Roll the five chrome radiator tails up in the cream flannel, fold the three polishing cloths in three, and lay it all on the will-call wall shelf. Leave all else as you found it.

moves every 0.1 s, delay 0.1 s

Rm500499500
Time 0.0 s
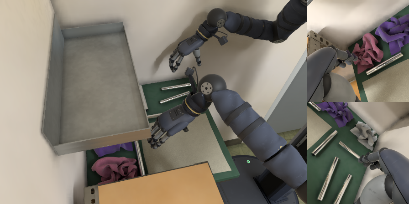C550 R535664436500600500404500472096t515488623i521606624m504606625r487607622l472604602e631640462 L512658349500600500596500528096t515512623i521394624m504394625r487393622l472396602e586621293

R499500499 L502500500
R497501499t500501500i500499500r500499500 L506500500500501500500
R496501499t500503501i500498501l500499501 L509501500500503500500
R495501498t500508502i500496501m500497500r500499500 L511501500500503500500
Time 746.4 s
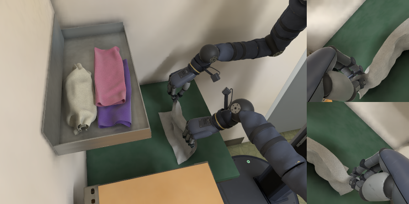C550 R524684410491600497405491469000t521549621i525560627m505548623r488548622l472550609e625647449 L536685361491600500600509497000t519453621i524442626m504448623r488450622l473448609e598631286

R500500500
hold
hold
R499502499 L500501500
R498504497 L499503499
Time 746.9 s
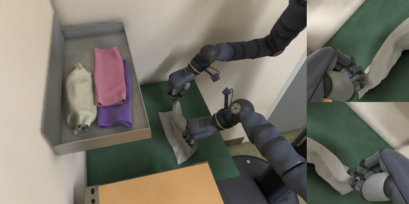C550 R524684410492600497405491469000t521549621i525560627m505548623r488548622l472550609e624647449 L536685361491600500600509497000t519453621i524442626m504448623r488450622l473448609e598631286

R496505495 L498505497
R494505495500500501500 L496506495
R490504494 L493504494500499501500
R487503493500500501500 L490503494
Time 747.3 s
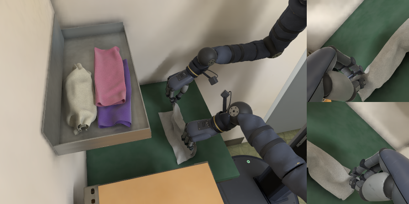C550 R522686408491600497405491469000t521549621i525560627m505548623r488548622l472550609e623648448 L535687360491600500600509497000t519453621i524442626m504448623r488450622l473448609e598631286

R487503493500500501500 L489503494500500501500
R487504493 L489504493
R488506493499500501500 L489505493500500502500
R488508493499500502500 L490507494
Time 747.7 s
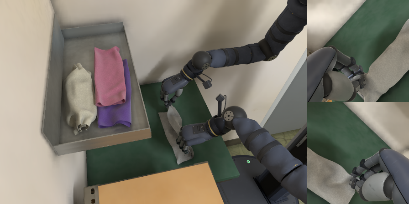C550 R516688405490599497406490469000t521549621i525560627m505548623r488548622l472550609e618649445 L530689357490599500599510497000t519453621i524442626m504448623r488450622l473448609e598630285

R489509494 L491508494e497497500
R489508494500500501500 L490508495500500501500
R490510495500500501500 L491509496
R492512497 L493511496500500501500
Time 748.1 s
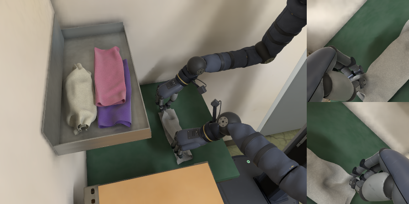C550 R511692402488599496406488469000t521549621i525560627m505548623r488548622l472550609e614650441 L525693354488599500599512497000t519453621i524442626m504448623r488450622l473448609e597630286

R494512498500500501500 L494510496500500502500
R495510498 L496509497
R497507498499500501500 L497507499
R498505498 L498505499
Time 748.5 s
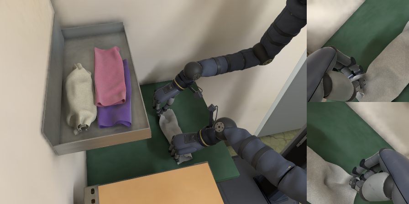C550 R508697401487599496406486469000t521549621i525560627m505548623r488548622l472550609e611651439 L522697353487599500599513497000t519453621i524442626m504448623r488450622l473448609e597631287

R499503499500500501500 L499503499500500501500
hold
hold
R500500500
hold
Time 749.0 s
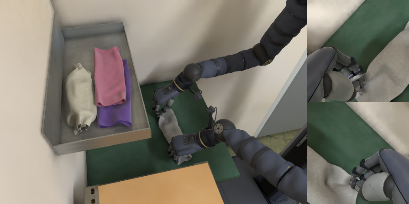C550 R508698401486599496406485469000t521549621i525560627m505548623r488548622l472550609e611651439 L522698353486599500599514497000t519453621i524442626m504448623r488450622l473448609e598631288

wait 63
L499500500
R499500500500500499500t497517491i495479492m500499499r500502500l500502500 Lt500482491i496518493m500503499r500498500l500498500
R498500500t495500499i496490496m499506501r500508500l499507500 L498499500500500499500t498498499i497507497m500497501r500493500l499494500
R498500499t494489503i497496498m499509503r500510500l500508500 Lt497510503i498501499m500493502r500493500l500494500
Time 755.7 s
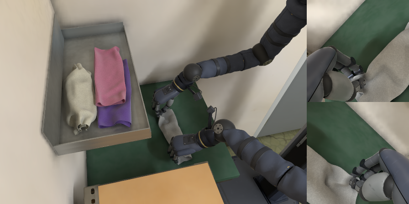C550 R507698401487599496406486469000t521549621i524560627m505548623r488548622l472550609e611651439 L522698353486599500599514497000t518453621i523442626m504448623r488450622l473448609e598631288

R498499499t495480503i499504498m500515503r500514501l500514500 L498499500t498518503i500494499m500487502r500489500l500491500
R498498499t495484503i500499498m500510502r500505500l500506500 L498499500t497515503i500498499m500492501r500495500
R498498500t498484501i500509500m500512501r500509500l500508500 L498498500t499514501i500491500m500490500r500491500l500490500
R498497500t500496500i500503500m500503500r500503499l501503500 L498497500t500504500i500497500m500497500r500496500l500494500
